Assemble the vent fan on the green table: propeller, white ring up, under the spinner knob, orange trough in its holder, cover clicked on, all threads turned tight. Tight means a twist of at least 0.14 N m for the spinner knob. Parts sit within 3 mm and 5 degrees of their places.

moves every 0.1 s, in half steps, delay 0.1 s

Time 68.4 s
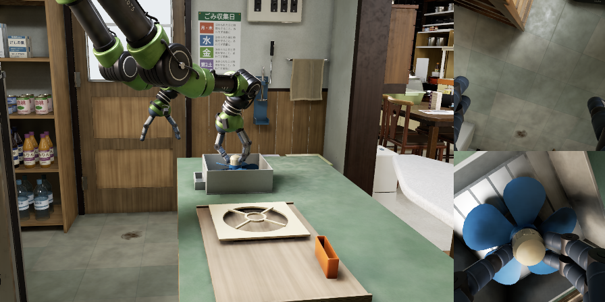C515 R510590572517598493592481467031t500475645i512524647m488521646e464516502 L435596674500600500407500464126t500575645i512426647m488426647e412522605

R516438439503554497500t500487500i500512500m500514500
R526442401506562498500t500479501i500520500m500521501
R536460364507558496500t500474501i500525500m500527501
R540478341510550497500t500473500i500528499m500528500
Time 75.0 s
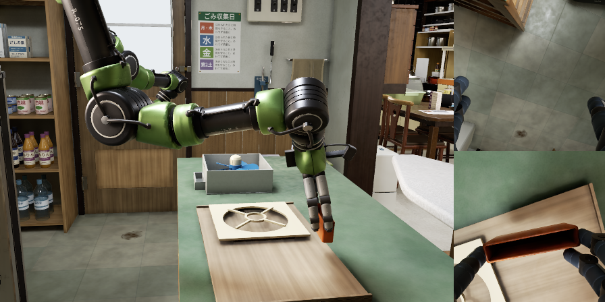C515 R546581443520598500491502400089t500446645i512558646m488546648e451538445 L435596674500600500407500464126t500575645i512426647m488426647e412521606

R423464640501496502500t500510501i500484501m500499500
R421482647501496502500t500511500
R418492650t500512500i500483501m500497500
R418498650502496499500
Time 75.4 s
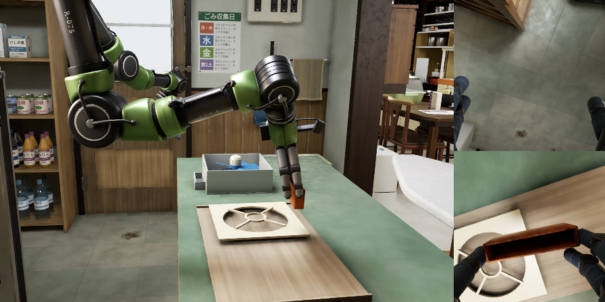C515 R535575464519598500492501400088t500447646i512558646m488546648e440540450 L435596674500600500407500464126t500575645i512426647m488426647e412521606

R418500650502496499500t500511500i500484501
R418500650503494500500t500509501i500486501m500501500
R418498650t500507501i500487501m500503500
R418498650501496502500t500505501i500489501m500504500
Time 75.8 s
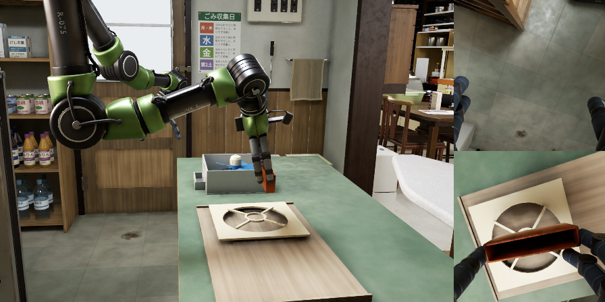C515 R521575491519598500495501400088t500446646i512558646m488545648e428541452 L435596674500600500407500464126t500575645i512426647m488426647e412521606

R418498650503496500500t500506500i500488501
R418500650503496500500t500510500i500483501m500499500
R418498650503496500500t500512500m500497500
R418498650503496500500
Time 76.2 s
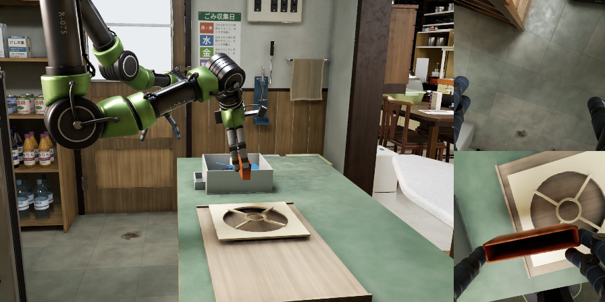C515 R508575514519598501497501400088t500447645i512558646m488547648e426542452 L435596674500600500407500464126t500575645i512426647m488426647e412521606

R418498650503496500500i500482501
R418498650503496500500t500510501i500485501
R418500650502494499500t500508501i500486501m500501500
R418498650t500507501i500487501m500502500
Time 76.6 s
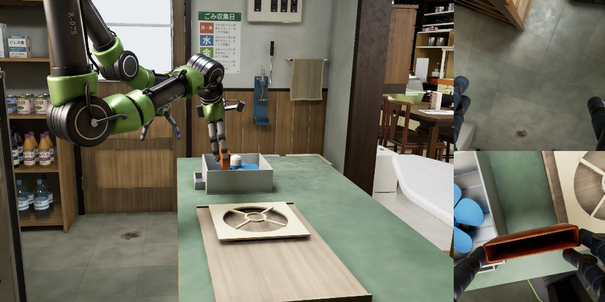C515 R497575535519598501498501400088t500447645i512558646m488545648e428541455 L435596674500600500407500464126t500575645i512426647m488426647e412521606

R421500644t500506500i500488501m500503499
R426502635501496502500t500510500i500484501m500500499
R434508617t500511500i500483501m500498500
R446516594t500512500i500482501m500497500
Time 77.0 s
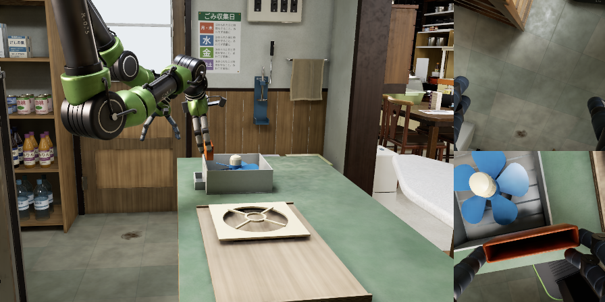C515 R486575558520598501500501400089t500446645i512558646m488546647e432540464 L435596674500600500407500464126t500575645i512426647m488426647e412521606

R462524567503498500500t500510500i500485501m500499500
R476530539t500507500i500487501m500502500
R487524519t500505501i500488501m500504500
Rt500504501i500489501m500505500
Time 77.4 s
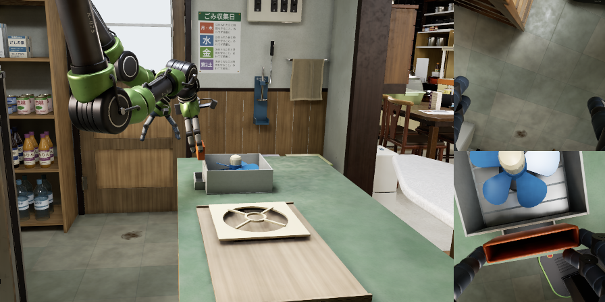C515 R480579568519598502501502400088t500446645i512558646m488546647e434539472 L435596674500600500407500464126t500575645i512426647m488426647e412522606

Ri500490501
Rt500508500i500486501m500500499
Rt500512500i500484501m500496500
Rt500513500i500483501m500495500
hold
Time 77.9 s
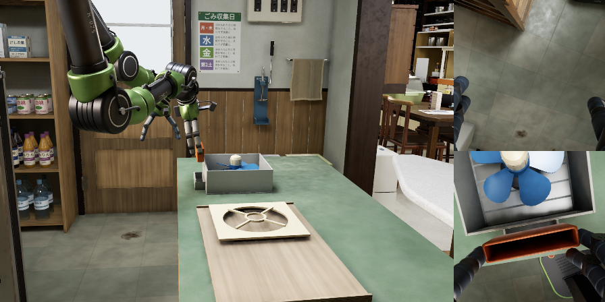C515 R479581569519598502502502400090t500446645i512557646m488548647e434539472 L435596674500600500407500464126t500575645i512426647m488426647e412522606

Rt500510501i500486501m500499501
Rt500507501i500487501m500502500
R499498496t500505501i500489501m500504500
hold
Rt500508500i500486501m500501500
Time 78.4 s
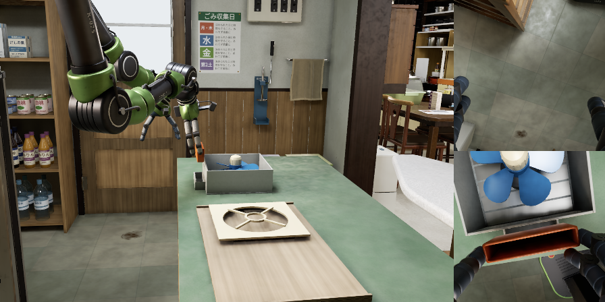C515 R479581569519598502502502400090t500446645i512558646m488548647e434539472 L435596674500600500407500464126t500575645i512426647m488426647e412522606

Rt500512500i500483501m500497500
Rt500513500m500496500
Ri500482501
Rt500510501i500485501m500499500
R499504498t500506501i500488501m500503500
R499516498500502500500t500505501i500489501m500504500
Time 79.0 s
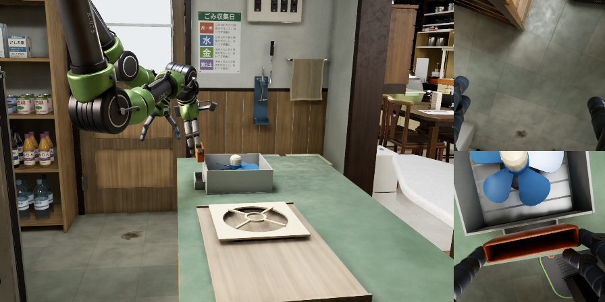C515 R479581569519598502502502400087t500447645i512558646m488545647e433539472 L435596674500600500407500464126t500575645i512426647m488426647e412522606

R498532501500504500500t500504501i500490501m500505500
R498548501t500507500i500486501m500501500
R497554500t500512500i500483501m500497500
R499554498t500513500m500495500
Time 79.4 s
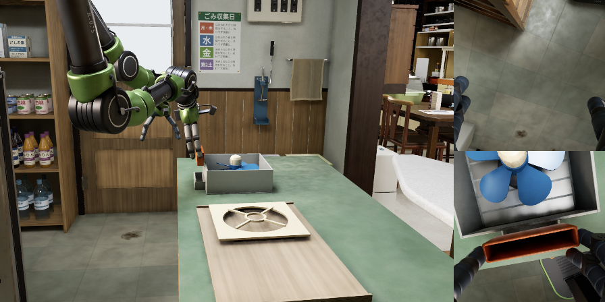C515 R479584569519598502500502400091t500445646i512557646m488549647e433539472 L435596674500600500407500464126t500575645i512426647m488426647e412522606

R497546497i500483501
R500536497i500485501m500498500
R499524496t500509501i500486501m500501500
Rt500506501i500488501m500503500
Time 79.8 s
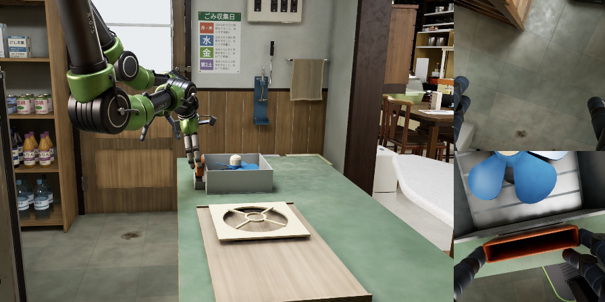C515 R479592569519598502500502400087t500447645i512558646m488544647e433539471 L435596674500600500407500464126t500575645i512426647m488426647e412522606

Rt500505501i500489501m500505500
R499500498t500504500i500490501
R499500498t500508500i500486501m500501500
Rt500512500i500483501m500496500
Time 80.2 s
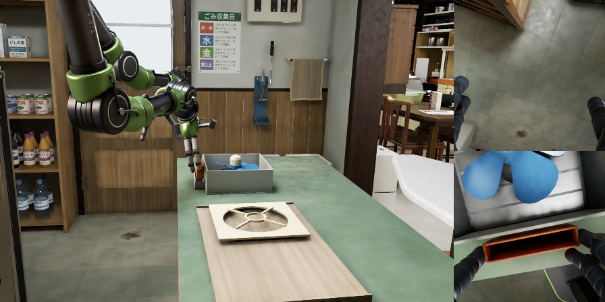C515 R479594569519598502500502400090t500445645i512558646m488549647e433539471 L435596674500600500407500464126t500575645i512426647m488426647e412522606

Rt500513500i500482501m500495500
R499500498
R499504498t500510501i500485501m500499500
R499508498500502500500t500507501i500487501m500502500
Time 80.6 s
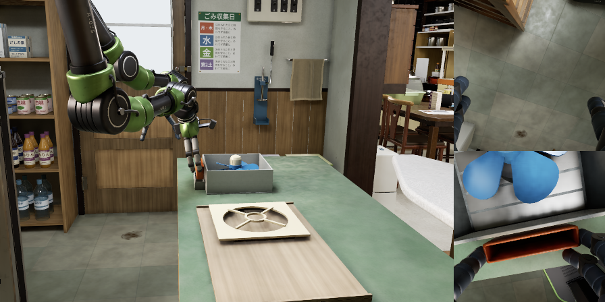C515 R479594569519598502500502400087t500447645i512558646m488544647e433539471 L435596674500600500407500464126t500575645i512426647m488426647e412522606

R499512498t500505501i500488501m500504500
R499514498t500505501i500490501m500505500
R499514498i500487501m500503500
R499514498t500510500i500484501m500498500
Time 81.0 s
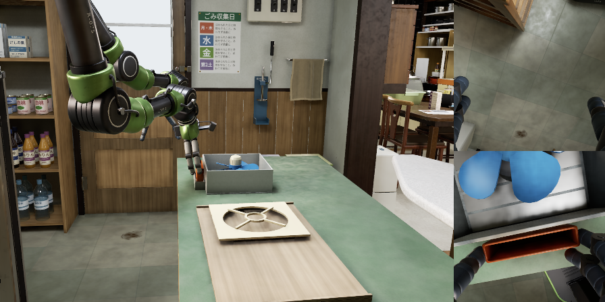C515 R479597569519598502499502400090t500445646i512557646m488548647e433539472 L435596674500600500407500464126t500575645i512426647m488426647e412522606

R500512497t500513500i500483501m500495500
R499512496
R499512496i500482501
R497514497t500510501i500485501m500501500
